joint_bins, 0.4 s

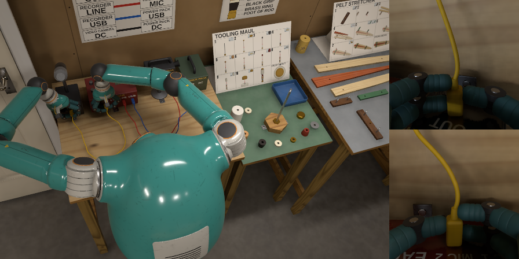R joints 98 9 -71 56 81 -87 -28, 505 112 33, 1 0 -100, -7 100 0, 9, tips 0 -14 129, 12 10 130, -12 13 131. L joints 68 71 -56 91 103 -72 -64, 505 254 35, 1 -39 -92, 9 92 -38, 9, tips 0 15 130, 12 -10 130, -12 -12 131. Torso joints 463. Base. Camera -506 159 1300, 52 -25 -82, -32 -94 8

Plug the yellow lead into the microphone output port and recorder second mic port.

129 125 128 120 129 128 123 0 128 128 128 128 128 128 128 128 128 128 128 128 128 128 128 128 0 128 128 128 128 128 128 128 128 128 128 128 128 128
